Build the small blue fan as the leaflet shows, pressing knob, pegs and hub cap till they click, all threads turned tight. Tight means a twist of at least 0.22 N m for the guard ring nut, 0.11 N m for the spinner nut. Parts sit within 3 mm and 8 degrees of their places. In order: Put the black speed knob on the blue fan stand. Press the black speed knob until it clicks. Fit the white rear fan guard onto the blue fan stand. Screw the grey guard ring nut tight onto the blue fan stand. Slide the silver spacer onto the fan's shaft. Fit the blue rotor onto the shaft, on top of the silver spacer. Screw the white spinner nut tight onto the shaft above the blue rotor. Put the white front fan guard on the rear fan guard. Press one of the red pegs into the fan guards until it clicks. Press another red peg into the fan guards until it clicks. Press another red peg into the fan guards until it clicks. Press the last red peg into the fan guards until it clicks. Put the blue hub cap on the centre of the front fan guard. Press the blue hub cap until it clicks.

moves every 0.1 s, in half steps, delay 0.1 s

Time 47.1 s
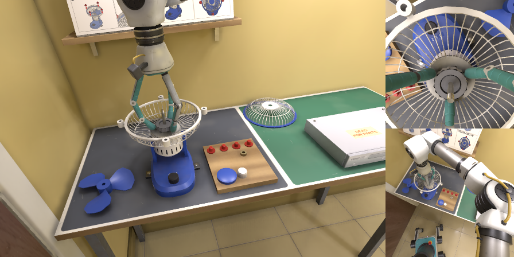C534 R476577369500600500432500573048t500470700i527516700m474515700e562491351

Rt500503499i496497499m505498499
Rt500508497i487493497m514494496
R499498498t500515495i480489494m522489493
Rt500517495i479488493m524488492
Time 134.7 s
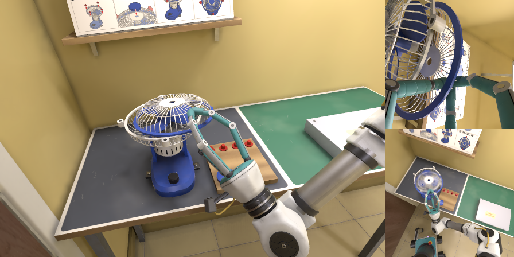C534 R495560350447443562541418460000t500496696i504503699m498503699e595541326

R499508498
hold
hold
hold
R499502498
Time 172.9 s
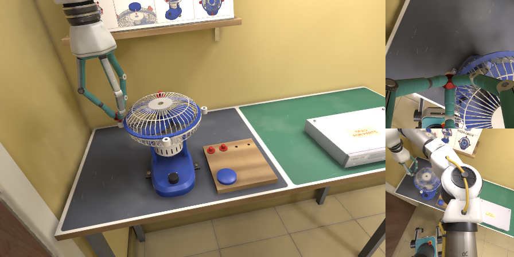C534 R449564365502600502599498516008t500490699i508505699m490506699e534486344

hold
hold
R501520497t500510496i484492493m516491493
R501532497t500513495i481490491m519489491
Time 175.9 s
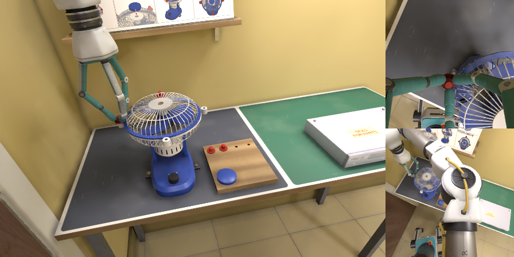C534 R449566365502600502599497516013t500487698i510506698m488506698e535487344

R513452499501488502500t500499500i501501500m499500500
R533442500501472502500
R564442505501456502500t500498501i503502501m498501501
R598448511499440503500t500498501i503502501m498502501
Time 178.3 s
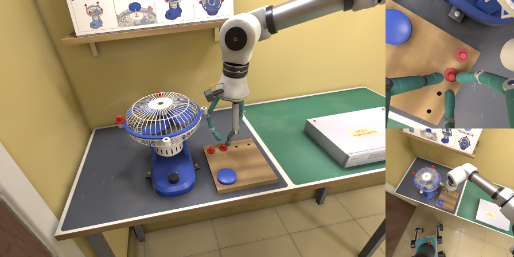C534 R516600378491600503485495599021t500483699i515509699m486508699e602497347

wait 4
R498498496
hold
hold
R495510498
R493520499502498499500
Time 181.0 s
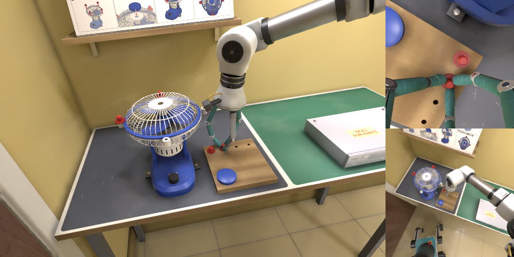C534 R515606378491599504483495598011t500488699i509506699m489507700e599500347

R498466496
R501438497e521468501
R506414493501502502500t500509497i491493496m510494496
R516392486500504500500
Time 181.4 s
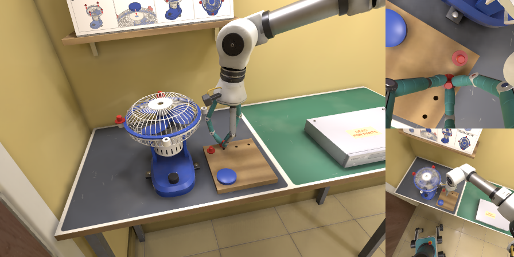C534 R515601378490599504484494598008t500489699i507505699m490506699e600498348

R519378475
R513372461498504501500
R499374445t500507498i493494497m508495497
R477384431
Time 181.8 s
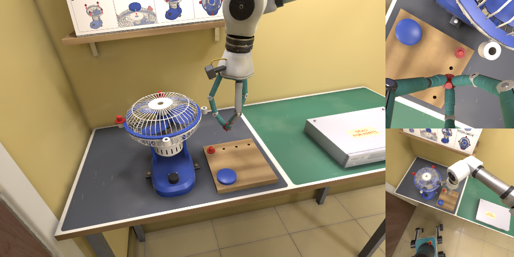C534 R517585376490599504485494599008t500489699i507505699m490506699e607491347

R455396424499500498500
R433412419
R415426418499498498500
R402440418e414480525
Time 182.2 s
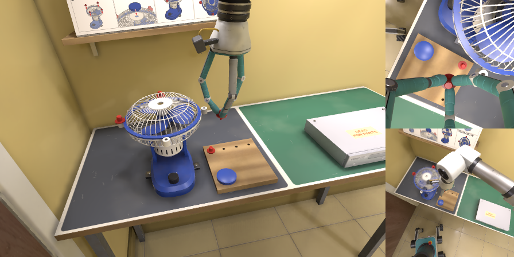C534 R510566363490599504486494599008t500488699i507505699m490506699e606485348

R395450421
R388458422500498500500
R388466427
R398474433500498500500
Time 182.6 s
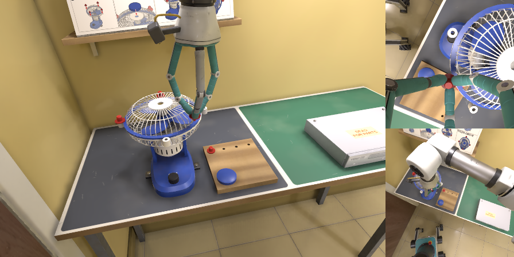C534 R496559353490599504485495599008t500488699i508505699m490506699e591483352

R413484446
R440500462
R467512478
R486514489i492493496m507495497
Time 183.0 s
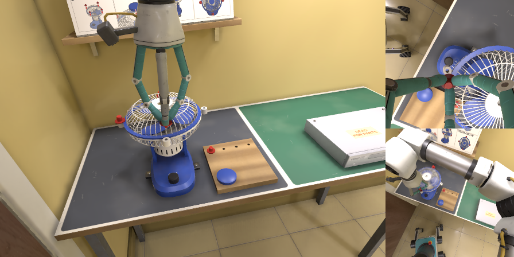C534 R480557343491599504484495599008t500488699i508505699m490506699e576482353

hold
R498502496
hold
hold
R496512500497498488500
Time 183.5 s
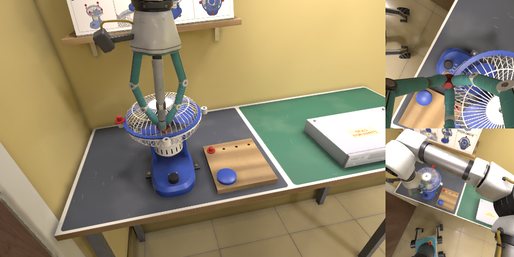C534 R479559343490599504484495599008t500488699i507505699m490505699e574483353

R490524502492498479500
R490532502492498477500
R491532500495500485500
R498528496t501508497m506495498
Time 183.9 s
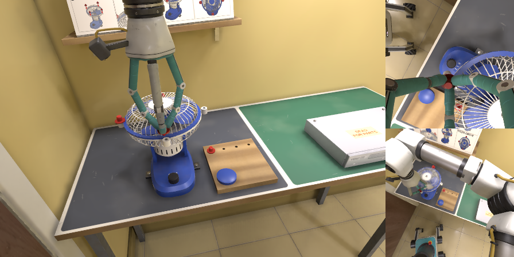C534 R479561343496600501483498599008t500488699i507505699m490505699e568484353

R500524496
R501522497
Rt501509497i491492496m508493497
Rt500510497i489493496m513493496
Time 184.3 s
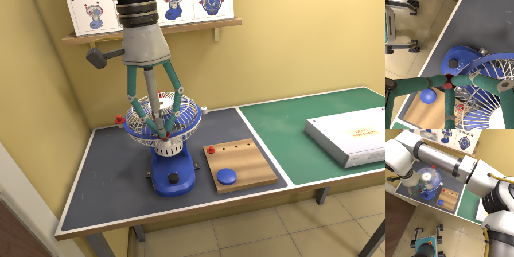C534 R478564343501600500483500599008t500489698i507505698m490506698e566485353

Ri488493496m513492496
hold
hold
R502508499
R504496498
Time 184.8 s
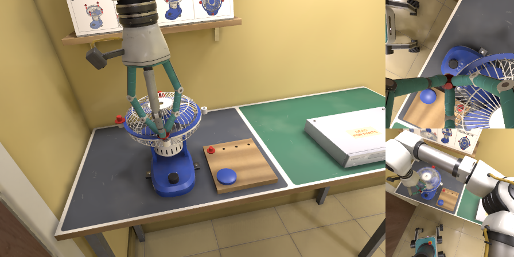C534 R478564343501600500483500599008t500489698i507505698m490506698e565485353

R504484498
R503476496
R500474496
Rm513493495
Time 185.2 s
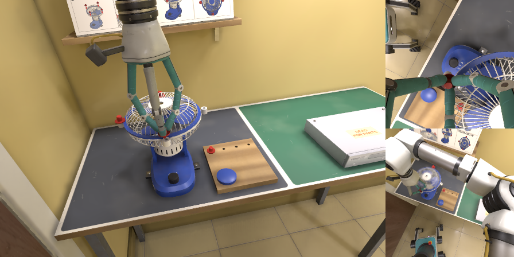C534 R479562343501600500483501599008t500489699i507505699m491505699e566485353

hold
hold
hold
R501510497503500501500t500507498i493495497m509494497
R501522497505500502500
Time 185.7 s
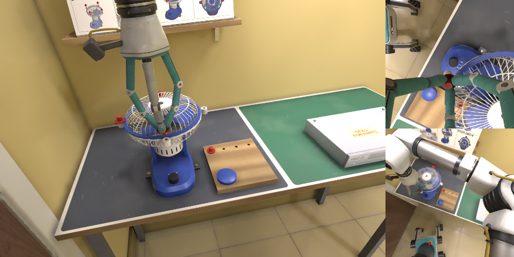C534 R479561343501600500483501599008t500489699i507505699m491506699e566484353

R501532497
R501530497m509494496
R501522497503500501500
Rt500508497i491495496m509493496
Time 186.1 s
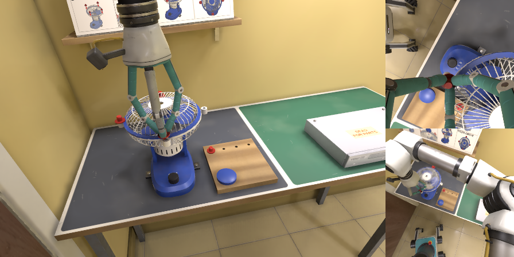C534 R479564343500600502483498599008t500488699i508505699m491506699e566485353

Rt500509497i489494496m510492496
Rt500510497i488493495m512492495
hold
hold
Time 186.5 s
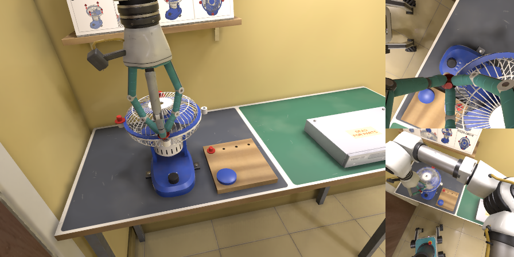C534 R479564343500600503483497599008t500489698i508505698m492506698e566485353

R502506499i488493496m512492496
R502494499
R502484499
R501476497
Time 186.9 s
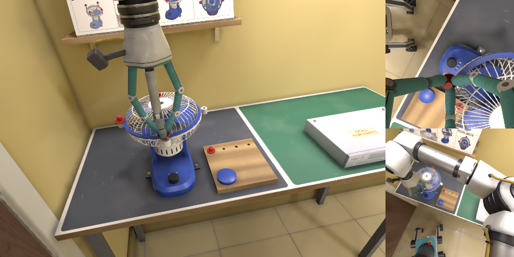C534 R479564343500600502483498599008t500489698i508504698m492506698e566485353

R500474496
hold
hold
hold
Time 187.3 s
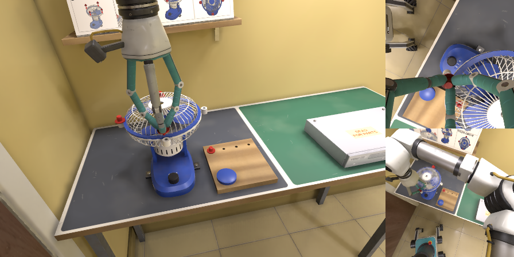C534 R479561343500600502483498599008t500489699i508504699m492506699e567484353

hold
R501508497500502500500
R503518496
R503524496497502499500
R503522496
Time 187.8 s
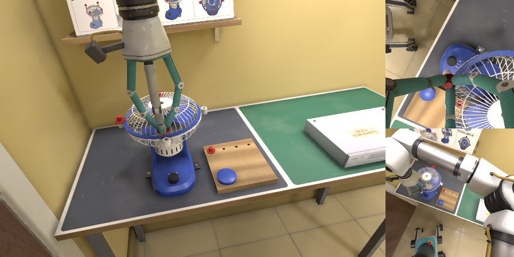C534 R479562343500600502484498599008t500489699i508504699m492506699e567484353

R500520496
R500518496
R499516498
hold
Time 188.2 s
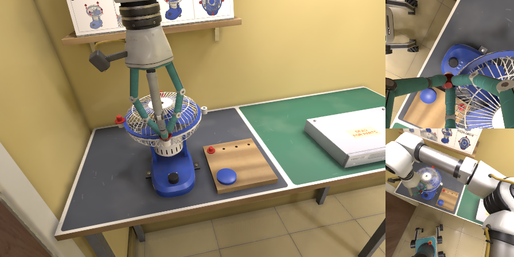C534 R479565343500600501484499599007t500489698i508504699m492506699e567486353

R499508498
hold
hold
R499518498t500515495i483490492m517488492
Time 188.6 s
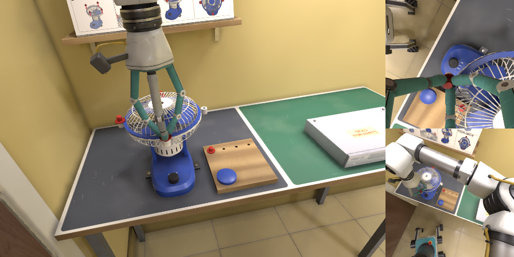C534 R479565343500600501484499599007t500489698i508504699m492506699e567486353

R498528496i481489492m518488492
R498538496t500516494i481489491
R496544497i482489492m518488492
R499540498
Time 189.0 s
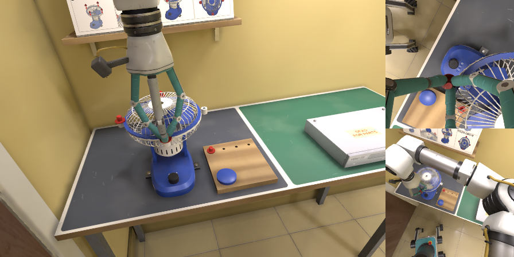C534 R479567343500600501484499599007t500489698i507505698m492506698e566487353

R499536498
R500526500
R502514499
R502504499
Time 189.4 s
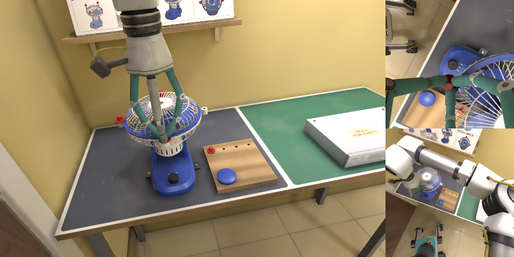C534 R479567343500600501484499599007t500489697i507505698m492506698e566487352

R504496498
R503494496
R503494496
hold
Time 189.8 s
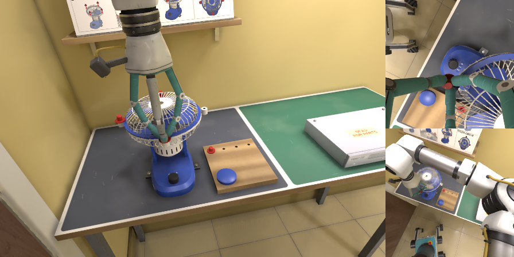C534 R479567343500600501484499599007t500489698i507504698m492506698e566487352

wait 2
Rt500512496i486492494m513491494
Rt500504499i495497498m505497498
Rt500499500i501500500m499500500
Rt500499500i501501500m499501500
